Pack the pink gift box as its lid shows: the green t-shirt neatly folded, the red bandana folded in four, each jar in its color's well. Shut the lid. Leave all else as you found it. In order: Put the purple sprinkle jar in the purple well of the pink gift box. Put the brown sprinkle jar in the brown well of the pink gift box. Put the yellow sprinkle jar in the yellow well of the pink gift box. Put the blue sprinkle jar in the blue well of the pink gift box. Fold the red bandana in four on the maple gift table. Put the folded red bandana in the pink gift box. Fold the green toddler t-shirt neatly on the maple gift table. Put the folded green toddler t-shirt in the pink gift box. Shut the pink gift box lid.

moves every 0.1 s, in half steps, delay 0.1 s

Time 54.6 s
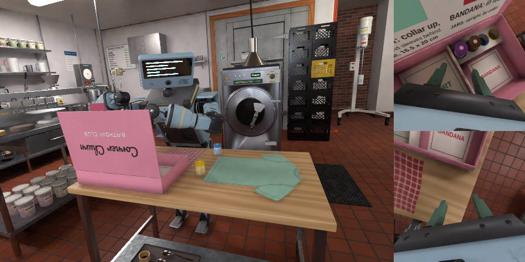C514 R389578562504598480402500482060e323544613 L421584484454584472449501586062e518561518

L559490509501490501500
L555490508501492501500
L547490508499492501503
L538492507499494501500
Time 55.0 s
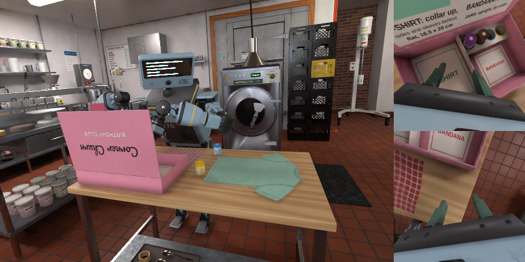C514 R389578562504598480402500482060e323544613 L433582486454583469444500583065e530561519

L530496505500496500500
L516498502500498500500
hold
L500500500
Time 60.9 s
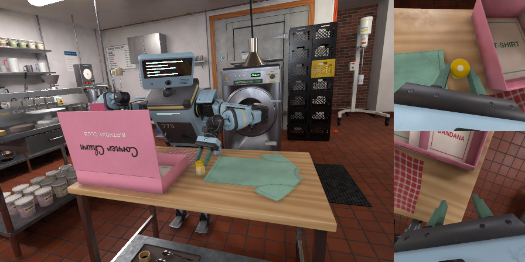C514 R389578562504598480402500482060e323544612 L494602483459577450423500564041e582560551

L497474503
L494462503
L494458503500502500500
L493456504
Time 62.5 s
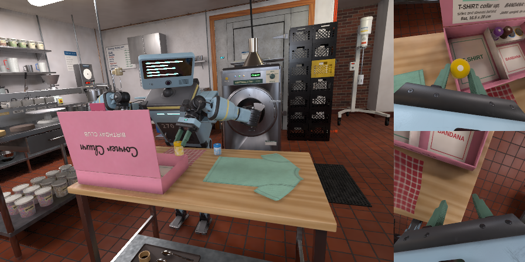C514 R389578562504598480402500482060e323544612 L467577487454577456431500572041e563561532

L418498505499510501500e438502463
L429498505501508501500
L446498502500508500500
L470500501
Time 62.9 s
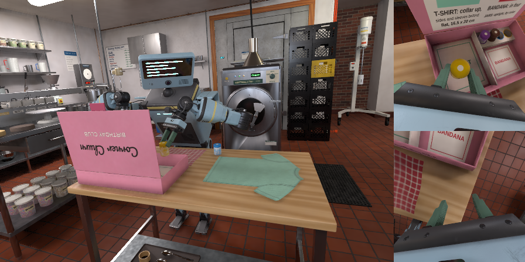C514 R389578562504598480402500482060e323544612 L452577488451577459436500577041e550561525

L490500501
hold
hold
L479500501501504501500
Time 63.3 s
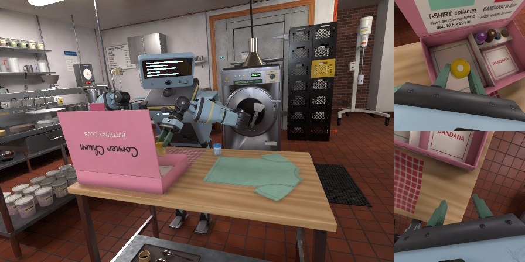C514 R389578562504598480402500481060e323544612 L450577488451577459436501577041e549561525

L458502502500508500500
L442502504501510499500
L433502506500510500500
L425500506500512500500
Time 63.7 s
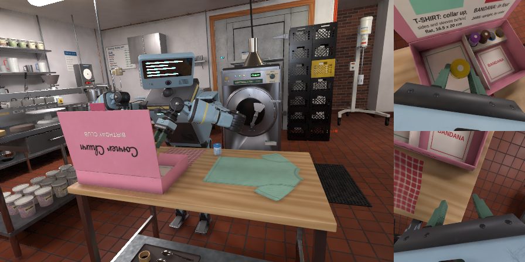C514 R389578562504598480402500482060e323544612 L439578489448577463442500581041e539562521

L419500506500514500500e429494482
L414500506500516500500e429492485
L414502506499516501500
L412502508499516501500
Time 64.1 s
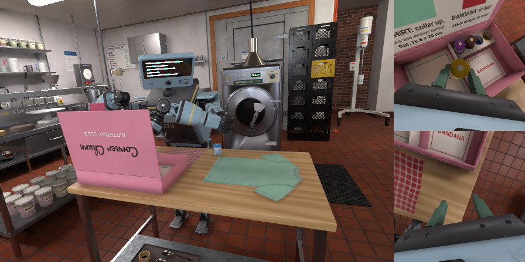C514 R389578562504598480402500482060e323544612 L418578491444577470453500588041e524561518

L414502506499514501500
L418502505499514501500
L424502505499512501500
L432504502500510500500
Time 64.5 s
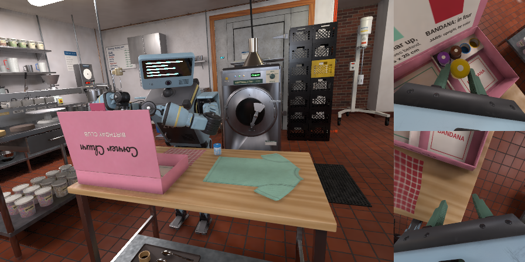C514 R389578562504598480402500482060e323544612 L403579492441577475461500592041e508561518

L439504501500510500500
L445504498500508503500e452492508
L449506497500506503500e457488508
L453508495500506500500e455494511
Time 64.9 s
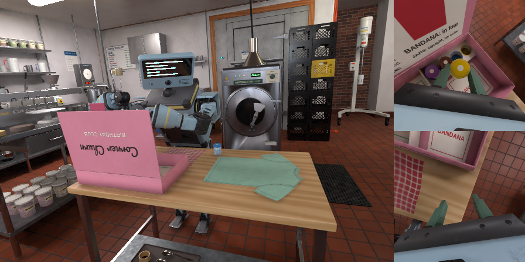C514 R389578562504598480402500482060e323543612 L390580491439577479467500594041e496559520

L453510495500506500500
L452512494500506500500
L455514494500506500500
L458514494499506501500
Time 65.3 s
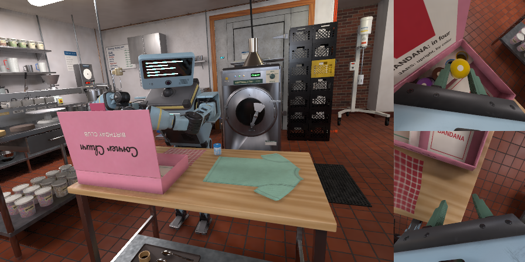C514 R389578562504598480402500482060e323544612 L380583490439577482471500596041e485559523

L459512492499504501500
L462514493500504500500
L465512493500504500500
L469512494
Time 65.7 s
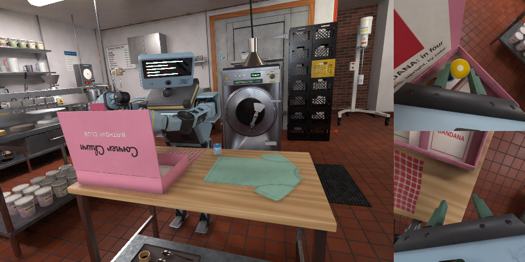C514 R389578562504598480402500482060e323544612 L372586489438577484475500597041e475558528

L473510495499502501500
L477508497
L483506497500502500500
L490502498
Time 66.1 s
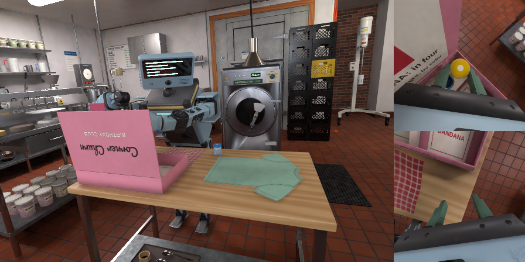C514 R389578562504598480402500482060e323544612 L367588488438577485476500597041e469557532

hold
hold
hold
L500504500
L500508500
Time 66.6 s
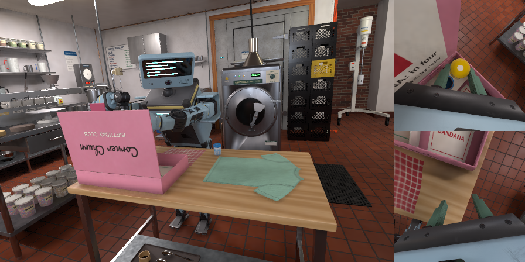C514 R389578562504598480402500482060e323544612 L366588488438577485476500597041e468557532

L497510500
L497508500
L497510500
L497512500
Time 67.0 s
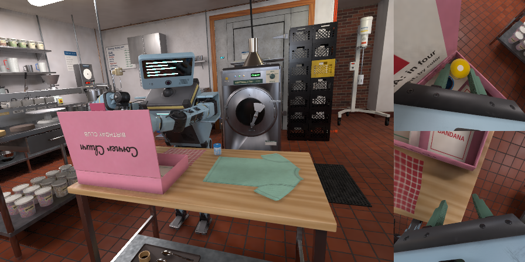C514 R389578562504598480402500482060e323544612 L366590488438577485476500597041e467558533

L497512500
L499512501
L499512501
L499512501
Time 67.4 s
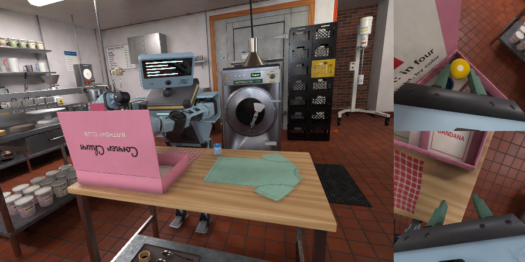C514 R389578562504598480402500482060e323544612 L365592488438577485476500597041e467559533

L499512501
L500512500
L500512500
L501512499
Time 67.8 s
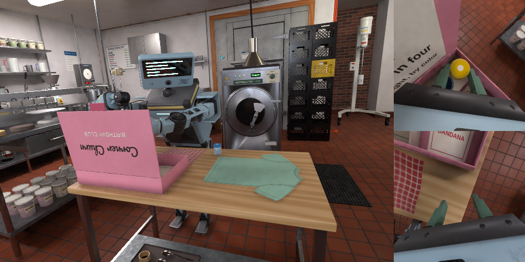C514 R389578562504598480402500482060e323544612 L365595488437577485477500597041e467561533

L501514499
L501514499
L501512499
L501510499
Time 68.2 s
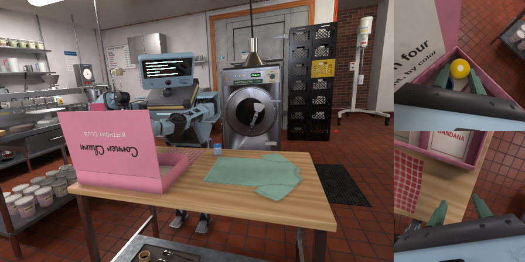C514 R389578562504598480402500482060e323544613 L365598488437576485477500597041e467563534

L501508499
L501506499
L501504499
hold
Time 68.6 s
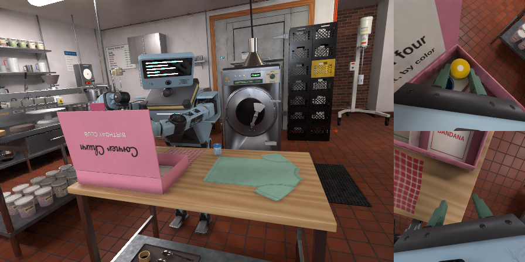C514 R389578562504598480402500482060e323544612 L365599488437576485477500597041e467563534

hold
hold
L503500500500500500506
hold
L501500499499500499510
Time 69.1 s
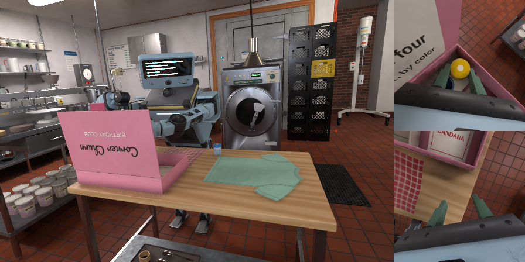C514 R389578562504598480402500482060e323544612 L365600488437576485477500597041e467563534

L501500499500500497505
hold
L499498501500500500500
hold
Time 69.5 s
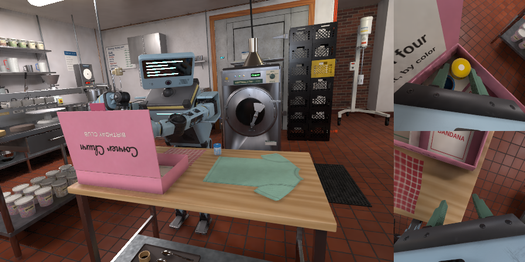C514 R389578562504598480402500482060e323544612 L365600488438577485477500597046e467563534

hold
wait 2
L503496500
L507488501
L511478503500500500503
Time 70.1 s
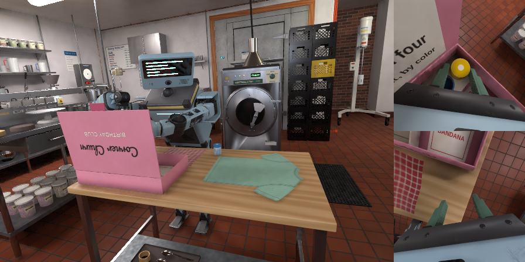C514 R389578562504598480402500482060e323544612 L366598488438577485477500597046e468563533

L514468506e524488482
L516466504
L513472504
L508482503
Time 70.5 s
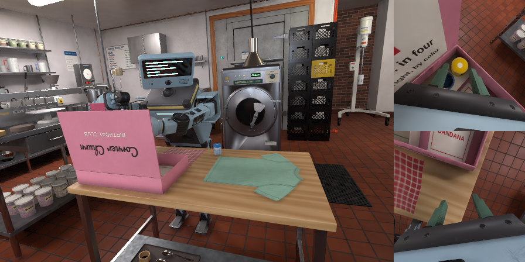C514 R389578562504598480402500482060e323544612 L369593489438577485477500597049e473561530

L504490501
hold
hold
hold
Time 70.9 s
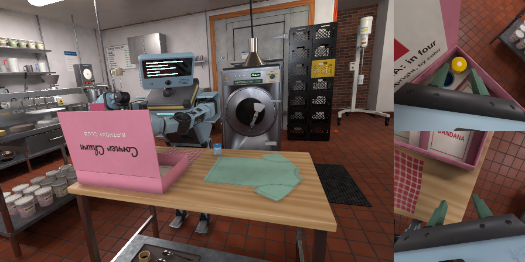C514 R389578562504598480402500482060e323544612 L370591489438577485477500597049e473560529

L518496504500500500503
L539490512500502497504
L555486516
L562482520501504496500
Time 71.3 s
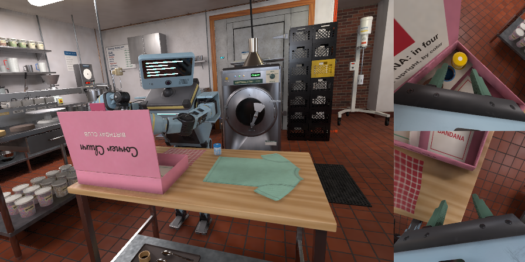C514 R389578562504598480402500481060e323544613 L377589491438577485477501597053e482562525

L569482522501504496500
L572480525501504496504e574496475
L577482528501504496500
L582480526501504496500
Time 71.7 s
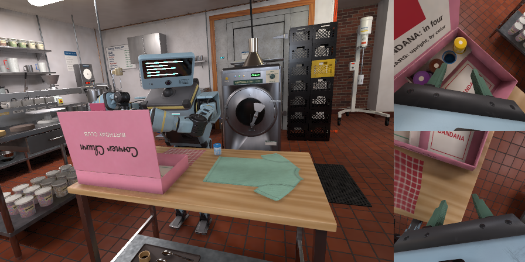C514 R389578562504598480402500481060e323544613 L392585496440579487480501598057e498562520

L583484528503506494500
L585486529503506494504
L585490529501506496500
L585492529501506496500
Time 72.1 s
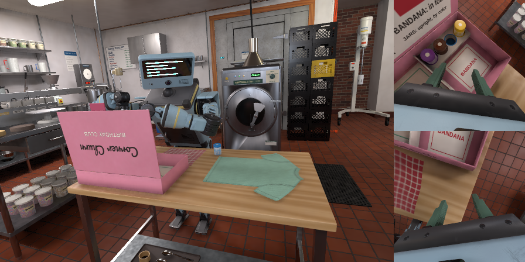C514 R389578562504598480402500482060e323544613 L410581502442581490483501599061e515563518

L583498531501508496500
L585500532501510496500e581500508
L590502535503510497500e586498514
L594500536501512496503
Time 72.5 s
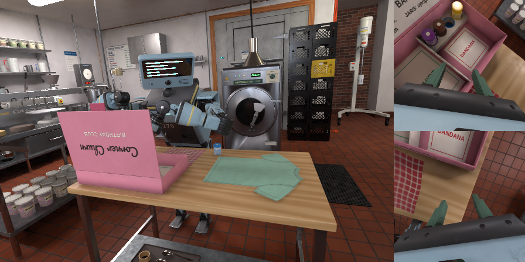C514 R389578562504598480402500482060e323544613 L429581509444582494489500599061e532563520

L597502539501514496500
L599502541501516496500
L600502542501516496500
L600502542501516496500
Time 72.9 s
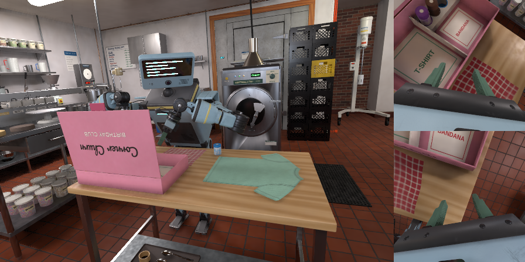C514 R389578562504598480402500482060e323544613 L450581518446584499500501600064e552564527

L600502542501518496500
L600502542500518497503
L597502539500516497500
L593502538501516499500
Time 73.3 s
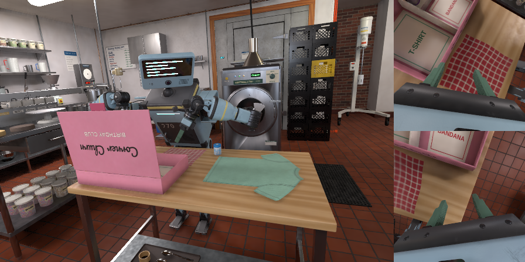C514 R389578562504598480402500481060e323544613 L472582526448585505511501599067e572561540

L589502536501516499500
L584502535500516497500
L576502532501514499500
L570502529501512499500
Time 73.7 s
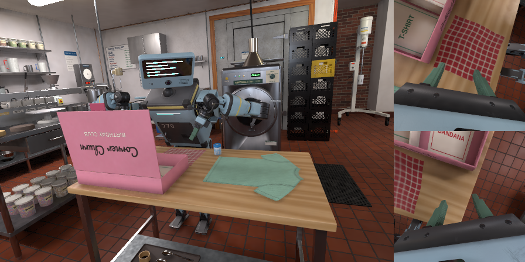C514 R389578562504598480402500481060e323544613 L490582534450586511522500597067e587553558

L566504525500510500500
L562508523500508500500
L561514525500508497500e525464574
L559518523500508497500e519476568
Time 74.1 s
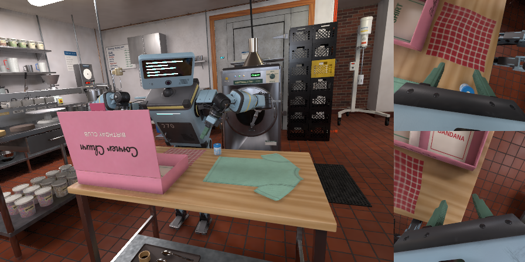C514 R389578562504598480402500481060e323544613 L504584539451586514529500596067e594544575

L556522520501508499500e516478565
L554522520500508500500e509474561
L549522519500506497500
L541520516500506497500
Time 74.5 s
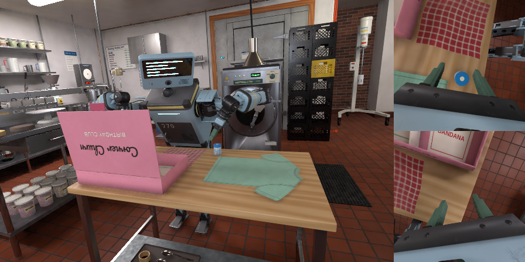C514 R389578562504598480402500482060e323544612 L515589543452586517534500594067e597539589

L534518512
L525512509500504500500
L514506506
hold
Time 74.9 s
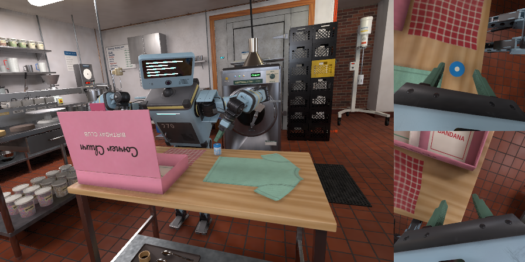C514 R389578562504598480402500482060e323544612 L521591546453586518537500593067e597537594

hold
L499506499
L499514499499500499496
L496520499
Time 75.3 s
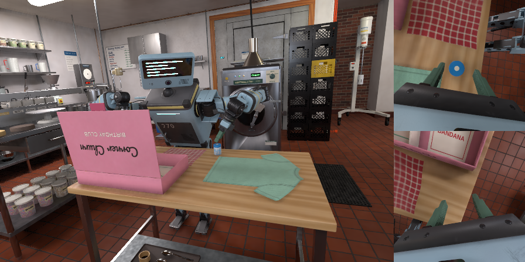C514 R389578562504598480402500482060e323544612 L521593545453587518537500593063e597537594

L494524500
L494526500
L494526500500500500496
L494524500
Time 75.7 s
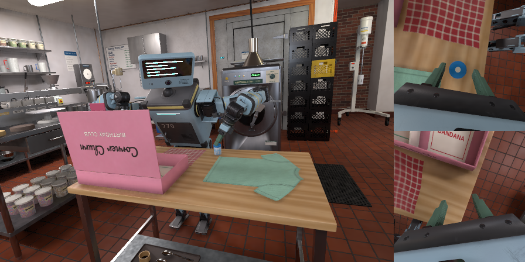C514 R389578562504598480402500482060e323544612 L520598545453587518537500593059e597537592

L496520499
L497514500
L499510499
hold
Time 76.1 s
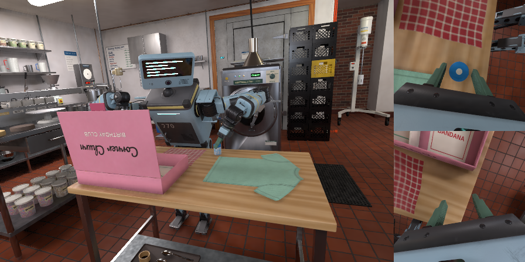C514 R389578562504598480402500482060e323544612 L519602545454587518537500593059e597537590

hold
L500500500500500500496
hold
L500500500500500500491
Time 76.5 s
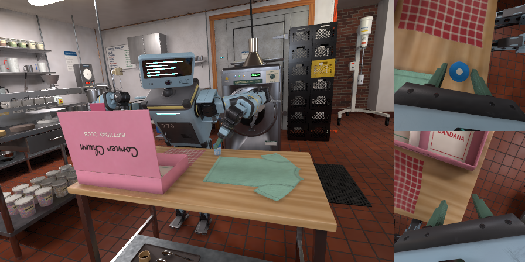C514 R389578562504598480402500482060e323544612 L519602545454587518537500593055e597537590

hold
L500500500500500500492
hold
L500500500500500500490
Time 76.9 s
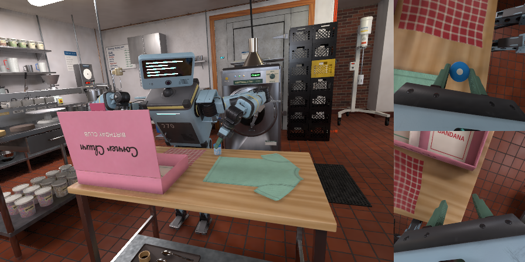C514 R389578562504598480402500482060e323544612 L519602545454587518537500593042e597537590

L500500500500500500490
L500500500500500500490
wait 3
L499490499
L497478500
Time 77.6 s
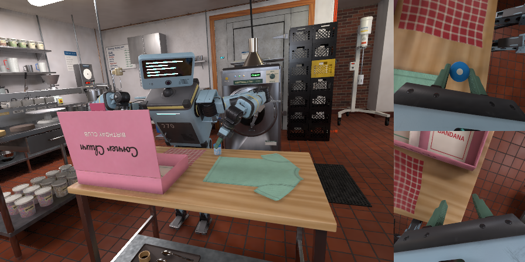C514 R389578562504598480402500482060e323544612 L519601545454587518537500593041e597537590

L497468500
L496462499500498500500
L494460497
L494460497
